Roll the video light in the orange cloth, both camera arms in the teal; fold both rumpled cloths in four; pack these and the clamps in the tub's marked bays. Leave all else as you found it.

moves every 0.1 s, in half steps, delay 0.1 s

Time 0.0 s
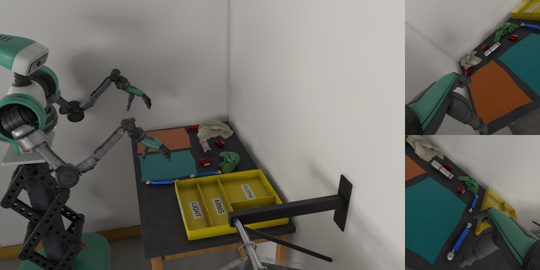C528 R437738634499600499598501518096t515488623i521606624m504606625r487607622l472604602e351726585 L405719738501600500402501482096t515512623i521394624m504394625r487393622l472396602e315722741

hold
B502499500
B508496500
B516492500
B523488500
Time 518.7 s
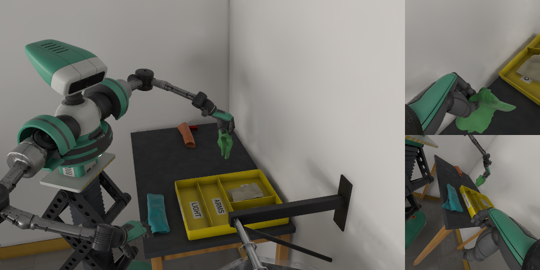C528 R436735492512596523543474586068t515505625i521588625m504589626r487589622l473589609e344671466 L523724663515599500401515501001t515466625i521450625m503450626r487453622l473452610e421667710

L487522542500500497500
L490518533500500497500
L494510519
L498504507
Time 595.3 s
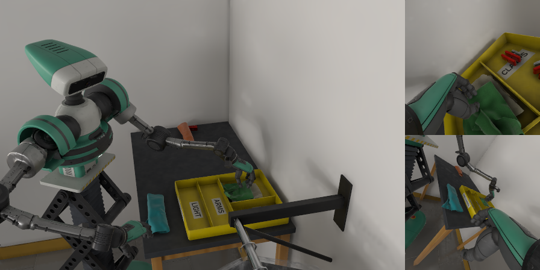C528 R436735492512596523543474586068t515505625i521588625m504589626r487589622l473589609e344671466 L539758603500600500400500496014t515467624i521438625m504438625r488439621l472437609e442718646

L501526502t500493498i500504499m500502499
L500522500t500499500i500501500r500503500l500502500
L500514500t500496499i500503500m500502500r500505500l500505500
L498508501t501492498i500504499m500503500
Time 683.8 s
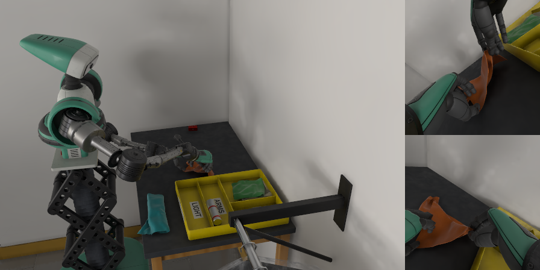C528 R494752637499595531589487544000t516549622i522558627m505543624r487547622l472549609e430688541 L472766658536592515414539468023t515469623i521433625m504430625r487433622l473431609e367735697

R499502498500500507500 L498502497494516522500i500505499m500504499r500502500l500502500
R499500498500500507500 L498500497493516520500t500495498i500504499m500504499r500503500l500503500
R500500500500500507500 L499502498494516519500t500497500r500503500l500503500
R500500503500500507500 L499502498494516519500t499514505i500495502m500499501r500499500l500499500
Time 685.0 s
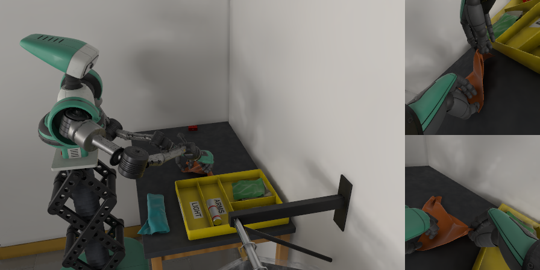C528 R494753637491595531590494544000t516549622i522558627m505543624r487547622l472549609e431686543 L471767657515599504403516484016t515468624i521437625m504437625r487436622l473434609e372733702

Lt500507501
hold
Lt501503501
L500504500498502501500
L499506498497506510500t501501500
L499506498496508515500
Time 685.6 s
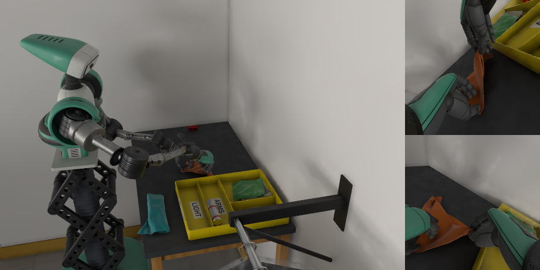C528 R494753637491595531590494544000t516549622i522558627m505543624r487547622l472549609e431686543 L471767657515599504402515484021t515473625i521437625m504437625r487436622l473434609e372733702

L499506498496510518500t501501500
L499506498495508516500t501501501e522488513
hold
L498504501498502504500t500501501
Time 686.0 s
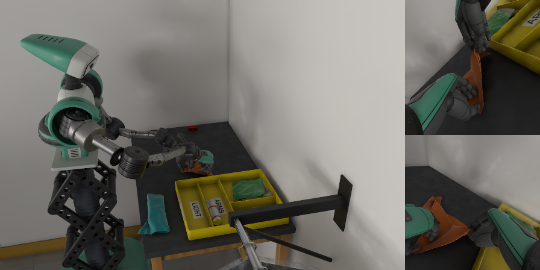C528 R494753637491595531590494544000t516549622i522558627m505543624r487547622l472549609e431686543 L471767656504600501401504490019t515471624i521437625m504437625r487436622l473434609e376731703

hold
hold
Lt500502500
hold
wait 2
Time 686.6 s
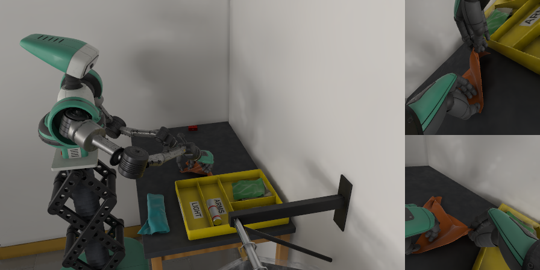C528 R494753637491595531590494544000t516549622i522558627m505543624r487547622l472549609e431686543 L471767656502600500400502491018t515470624i521436625m504437625r487436622l473434609e377731704

L500504500t499501500
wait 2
L500504500
L500506500501500504500
L500506500499500508500
L500504500500498507500
L500506500
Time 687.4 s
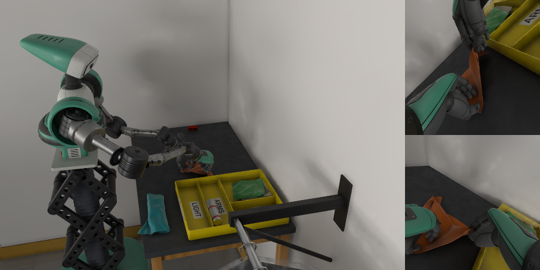C528 R494753637491595531590494544000t516549622i522558627m505543624r487547622l472549609e431686543 L471768656498600499400498491018t515470624i521437625m504437625r487436622l473434609e378730704

hold
hold
Lm500499500
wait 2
Lt500496500i500503500m500503500r500504500l500504500
L496506501500500500500t500495500i500504500m500504500r500505500l500505500
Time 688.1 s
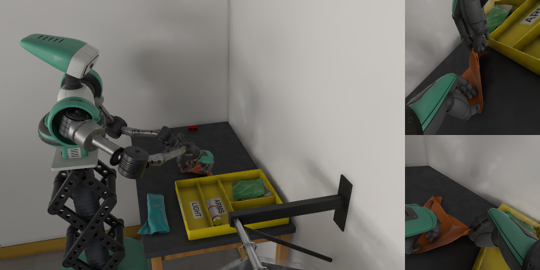C528 R494753637491595531590494544000t516549622i522558627m505543624r487547622l472549609e431686543 L471768656498600500400498490018t515470624i521437625m504437625r487436622l473434609e379730703

Lt500495500m500504500r500505500l500505500
L496506501502500499500t500495500i500504500m500504500r500505500l500505500
Lt500495500i500504500m500504500r500505500l500505500
Lt500495500i500504500m500504500r500505500l500505500
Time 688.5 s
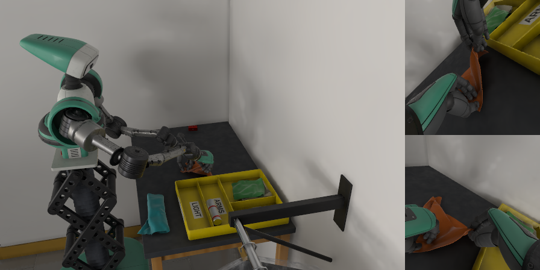C528 R494753637491595531590494544000t516549622i522558627m505543624r487547622l472549609e431686543 L470768656499600500400499491008t515465625i521442625m504442625r487443622l473441609e378730704

L498508501500500500500t500495500i500504500m500505500r500506500l500505500
Lt501494500i500505500m500505500r500506500l500505500
Lt501494500i500505500m500505500r500506500l500506500
L497506502t501494500i500505500m500505500
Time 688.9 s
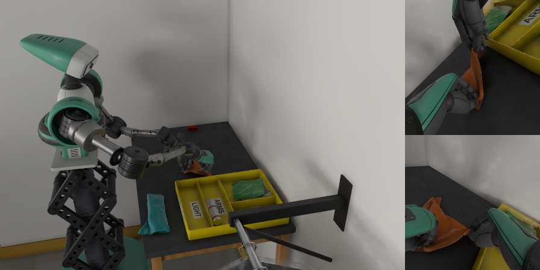C528 R494753637491595531590494544000t516549622i522558627m505543624r487547622l472549609e431686543 L470767656499600500400499491000t514460625i521446626m504447625r487450622l473447610e378730704

Lt501498499i500507499m500506500
Lt501494498i500504499m500502499
L498508501t501484495i499510496m501506497
Lt502476492i498513495m501507496
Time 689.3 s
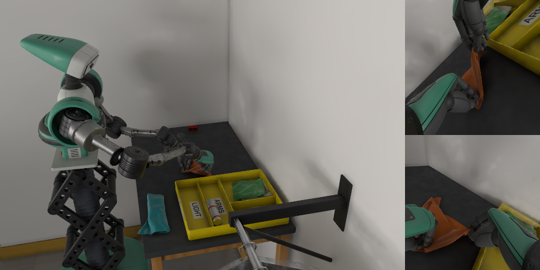C528 R494753637491595531590494544000t516549622i522558627m505543624r487547622l472549609e431686543 L470767656499600500400499491000t515460626i522448626m504450626r487453622l473451610e378730704

Lt503473490i498515494m501508496
Lt503474490
hold
hold
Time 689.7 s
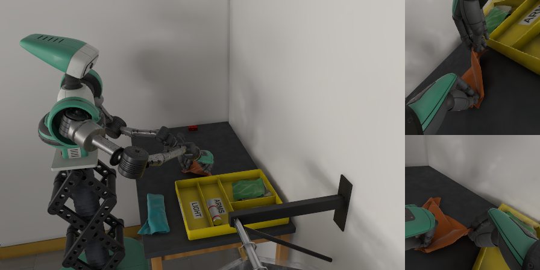C528 R494753637491595531590494544000t516549622i522558627m505543624r487547622l472549609e431686543 L470767656499600500400499491000t515456625i523449626m504450626r487453622l473451610e378730704

hold
L500500503m500509496
L500492503
L502486503
L501482502
L501480502t503480492
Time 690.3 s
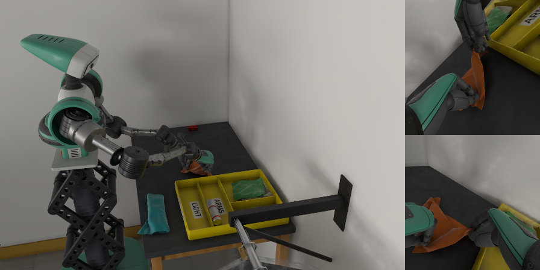C528 R494753637491595531590494544000t516549622i522558627m505543624r487547622l472549609e431686543 L470766656498600500400499491000t514452624i523449626m503453625r487453622l473451610e378730704

L501482502
L501488502
hold
Lt501503501i498500500m501497500r500496500l500497500
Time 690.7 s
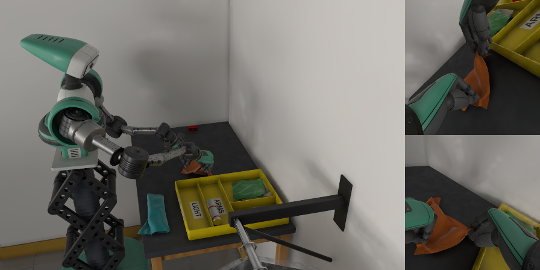C528 R494753637491595531590494544000t516549622i522558627m505543624r487547622l472549609e431686543 L470763657499600500400499491000t514452624i523449626m503453625r487453622l473451610e379730704

Lt501505500l500496500
hold
Lm500499500
Lt500500499i500503499
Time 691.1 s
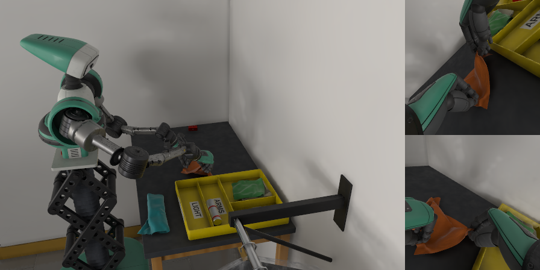C528 R494753637491595531590494544000t516549622i522558627m505543624r487547622l472549609e431686543 L470763657499600500400499491000t514456624i521447626m504451625r487449622l473447609e379730704

Lt500499499
hold
Lt500498499m499499500
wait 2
Lm500499501
L499498498t501500499i500501499m499498501r500499500l499499500
L499498496500504500500t500508501i500493501m499491502r500492500l499493500
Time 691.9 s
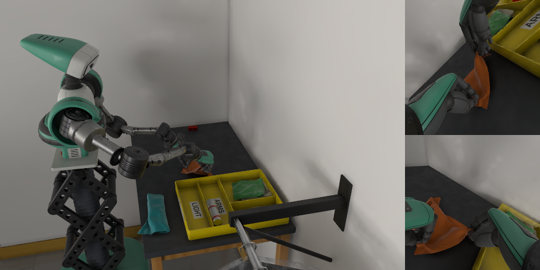C528 R494753637491595531590494544000t516549622i522558627m505543624r487547622l472549609e431686543 L470763657499600500400499491000t514456623i522448626m503451625r487449622l473447610e379730704

L501500492499510498500t500518501i501484501m500487501r500483501l499486500
L503500490499514498500t500522501i500481501m501485500r500481500l500484500
L503500490500516500500t500516500i499486499m501485500r501488499
L502500489500518500500r500494499l501492500
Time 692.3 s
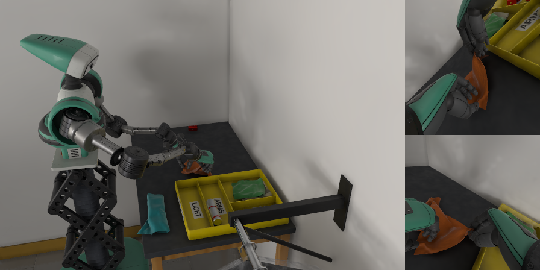C528 R494753637491595531590494544000t516549622i522558627m505543624r487547622l472549609e431686543 L471763655499600500400499496020t514471624i523434627m503438626r487434622l472434610e379730705

L503502488499518498500t501502500m500495500r500498500
L504502489499518498500
L506502491500516500500i500501500
L505504494502512499500t501499500m501500499
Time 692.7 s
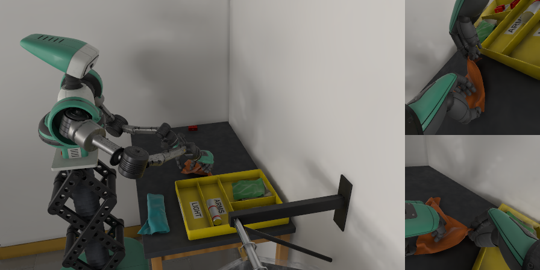C528 R494753637491595531590494544000t516549622i522558627m505543624r487547622l472549609e431686543 L471763653500600499400500509036t514479624i521428626m503428626r487428622l473426610e380729706

L502508496
L499508498499502498500
L500510500
L500510500
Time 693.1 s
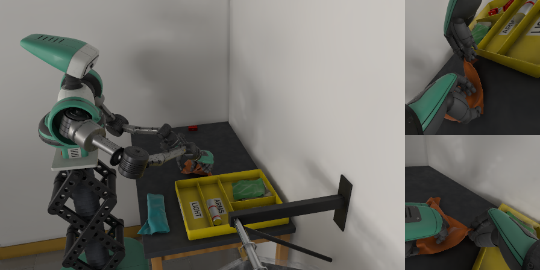C528 R494753637491595531590494544000t516549622i522558627m505543624r487547622l472549609e431686543 L472765652500600500401500514034t515478624i521429626m504428625r487428622l473426610e380729706

L500512500
L500510500
L500506500
hold
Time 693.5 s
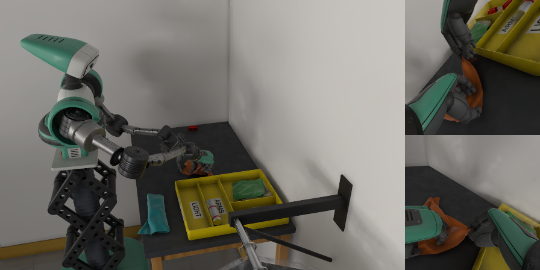C528 R494753637491595531590494544000t516549622i522558627m505543624r487547622l472549609e431686543 L472767652500600500401501515034t515478624i521429626m504428625r487428622l473426610e380729706

hold
L498500501
L498504501
L500506500
L500506500
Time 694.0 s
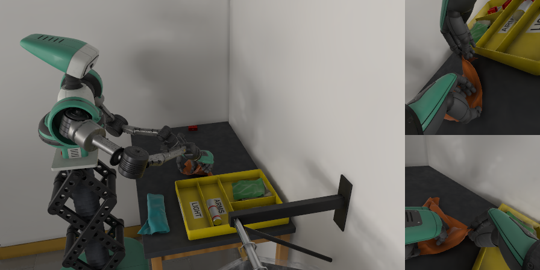C528 R494753637491595531590494544000t516549622i522558627m505543624r487547622l472549609e431686543 L472767652501600500401501515034t515478624i521429626m504428625r487428622l473426610e379729706

L500508500m500500501
hold
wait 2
L497508500500502497500i499499499m499499501
L494506499500502490500
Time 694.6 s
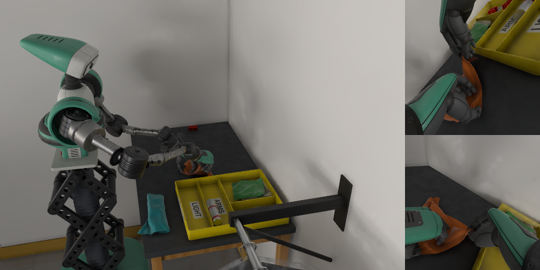C528 R494753637491595531590494544000t516549622i522558627m505543624r487547622l472549609e431686543 L472768652501600499401501514033t515478624i521429626m504429625r487428622l473426610e379729706

L493504500500502483500
L492504499497500480500i500500501m500499501
L490504497497500482500i501498501m501501500r500502500
L490506493498500487500t501496500i501501500m501503499r500506500l500506500
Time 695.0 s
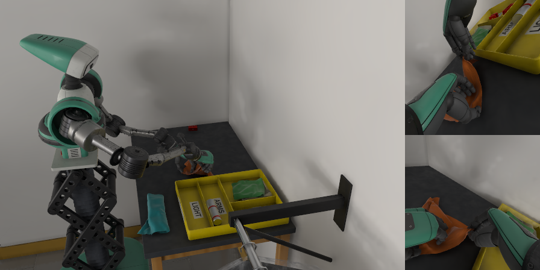C528 R494753637491595531590494544000t516549622i522558627m505543624r487547622l472549609e431686543 L472767652512599499402512515034t515477624i520428625m503428626r487428622l473426610e375730708

L490508490t501502501i500501500m500500499r500499500l500500499
L490508487500500503500i500501500r500498500
L493510488501500512500
L496510488503500520500t503507502
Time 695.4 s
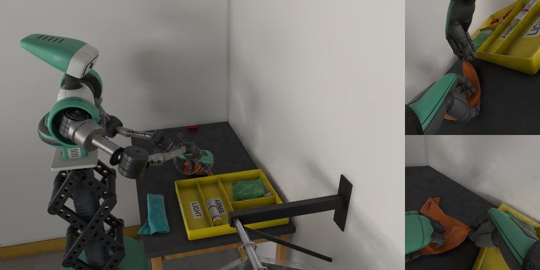C528 R494753638491595531590494544000t516549622i522558627m505543624r487547622l472549609e431686543 L470767650516599498403517515029t513473623i521429625m504429625r487429622l473427609e372731708

L497512490504500522500t504508502
L498512494502500519500
L498510497501500512500t505508501
Lt505508501
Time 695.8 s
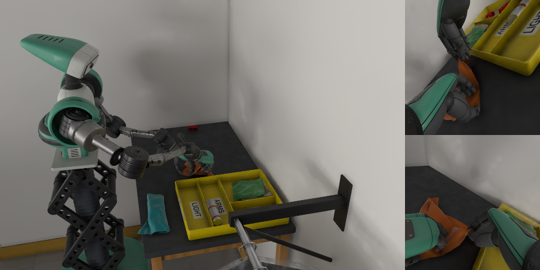C528 R494753637491595531590494544000t516549622i522558627m505543624r487547622l472549609e431686543 L469767649504600500401504516031t513475624i521429625m504429625r487428622l473426609e377730705

Lt504507501
Lt502506501
hold
Lt501504500
Lt500503500
L496508501
hold
Lt499502501
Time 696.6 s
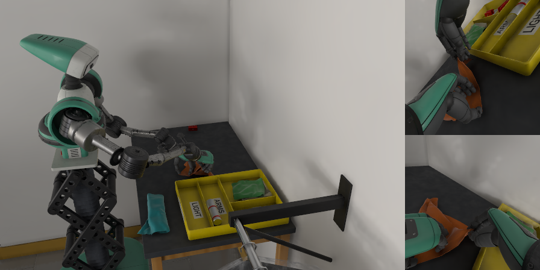C528 R494753637491595531590494544000t516549622i522558627m505543624r487547622l472549609e431686543 L469768649502600500401502516036t517480624i521428625m504429625r487428622l473426609e378730705

hold
Lt498501500
Lt498501500
hold
Lt498501500
Lt499495500i500505500m500505500r500506500l500506500
L500508500t499494500
L503506500i500505500m500505500r500506500
Lt500494500i500506500m500505500r500506500l500504500
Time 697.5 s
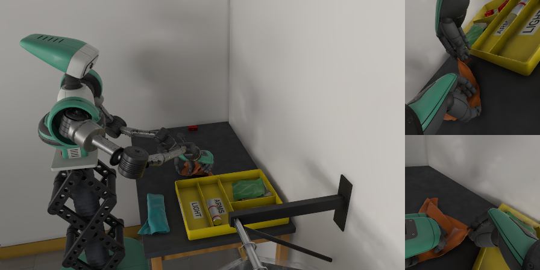C528 R494753637491595531590494544000t516549622i522558627m505543624r487547622l472549609e431686543 L469767649502600500401502515028t515476625i521431626m504433625r487434622l473431609e378730705

L503508500t500494500i500506500m500505500r500506500l499504500
L502508499t500494500i500506500m500505500r500506500l500504500
L502508499t500494499i500507499m500505500r500506500l500504500
L502508499t500494499i500507499m500505500r500506500l500504500
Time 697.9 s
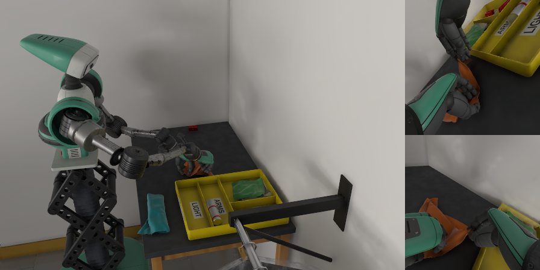C528 R494753637491595531590494544000t516549622i522558627m505543624r487547622l472549609e431686543 L470767648502600500401502515016t515469625i521436626m504439625r487441622l473436609e378730704

L503506500t500495500i500507500m500505500r500506500l500504500
Lm500505500r500506500l500504500
L500508500t500496500i500506500m500505500r500506500l500504500
L502508499t500495500i500508499m500505500r500506499l500504500
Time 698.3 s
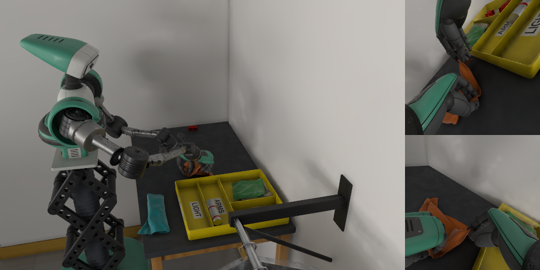C528 R494753637491595531590494544000t516549622i522558627m505543624r487547622l472549609e431686543 L471767648502600500401502516005t515464625i521441626m504445625r487448622l473441609e379730704

L502508499t500495500i500503499m500505500l500504500
Rt501508497i498489496 L500508500t500495500m500506500l500504500
Rt500506498i498491497 L500508500t500493499l500504500
Lt500492499l500504500
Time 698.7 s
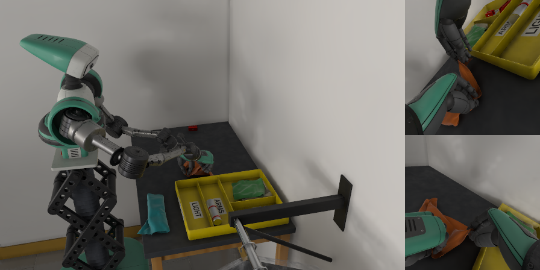C528 R494753637491595531590494544000t516549622i522558627m505543624r487547622l472549609e431686543 L472767648502600500401502516000t515461625i521445626m503450626r487453621l472446609e380730704

Lt501490497i499505499m501504498l500504500
Lt502482493i499510497m501506497
Lt503476490i499513495m501508496
hold
Lt502477490
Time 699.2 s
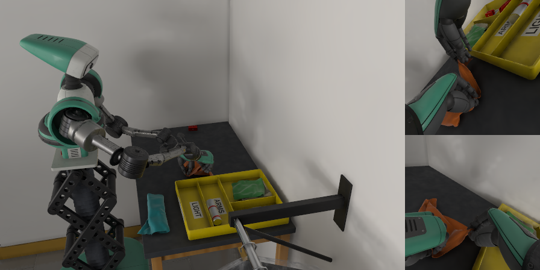C528 R494753637491595531590494544000t516549622i522558627m505543624r487547622l472549609e431686543 L472767648502600500401502516000t515459625i521446626m503451626r487453621l472451609e380730703

L500506503
R501494502501500502500 L501498512496500501500
R501486502501500504500 L504488522493498500500
R501478504501498504500 L506474531489500498500
R499472506501498502500 L507462532488500497500
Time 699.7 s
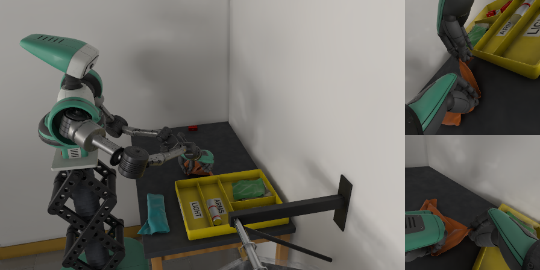C528 R494752637490594532590495544000t516549622i522558627m505543624r487547622l472549609e431686543 L472767650502600498401502515000t515459625i521446626m503451626r487453621l472451609e379730705

R499470506503498498500 L506458535489500496500
R498468507 L508456534491500494500
R499466508504500495500 L510456533491502494500
R499466508504500495500 L510456530491502494500
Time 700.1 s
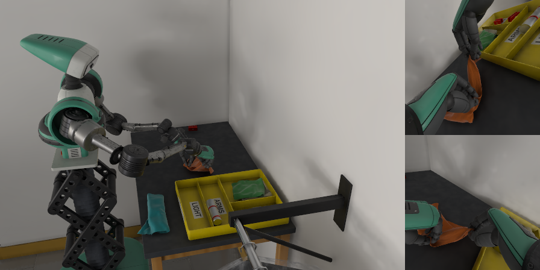C528 R494746639490594533589494545000t516549622i522559627m505543624r487547622l472549609e432684542 L474759657505599490401506515000t515459625i521446626m503451626r487453621l472451609e378728711

R497468510504498495500 L510454530491500494500
R498466511502498496500 L510454530491500494500
R498466511502498496500 L510454527491500494500
R498466511504498495500 L510454527491500494500
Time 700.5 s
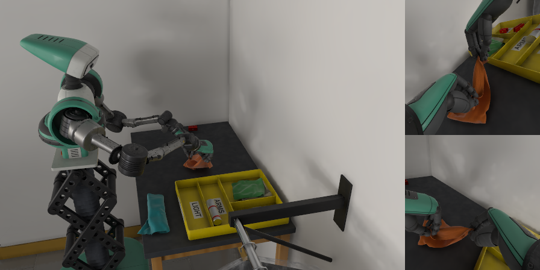C528 R494739641493593535589490545000t516549622i522559627m505543624r487547622l472549609e431682541 L476750662508598484402511515000t515459625i521446626m503451626r487453621l472451609e377727715

R500466510502498493500 L512454529494502495500
R498464511502498493500 L513454528495502494500
R500464513501500494500e505488504 L515454526495500494500
R501466514501500494500e505486504 L514454525496500495500
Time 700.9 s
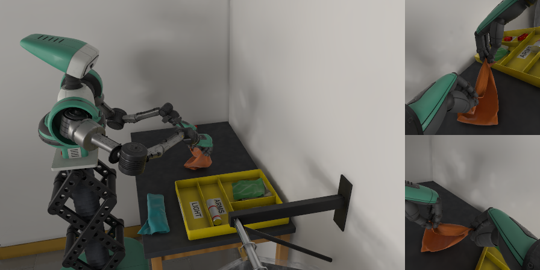C528 R494732643496593536587485546000t516549622i522558627m505543624r487547622l472549609e432681541 L479740668512597479402516515000t515459625i521446626m503451626r487453621l472451609e378725719

R499466516501498494500e506486505 L514454525496500495500
R499464516501498494500 L514454525496502495500
R501464514502498496500 L514454525495502494500
R502462516504500495500 L514452525494500495500
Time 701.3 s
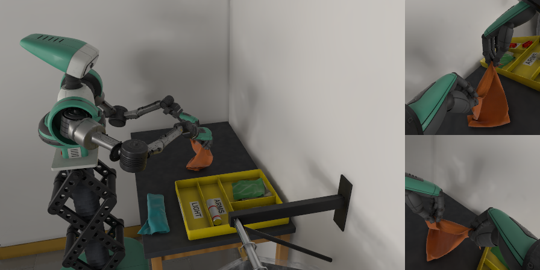C528 R494725646500593537587482547000t516549622i522558627m505543624r487547622l472549609e433678542 L482731673516596476403520515000t515459625i521446626m503451626r487453621l472451609e380722722

R502464516502500493500 L514454525494500495500
R503464518502498493500 L514452525496500495500
R503462518501498494500 L512452523496500495500
R503460518501498494500 L512452523496500495500
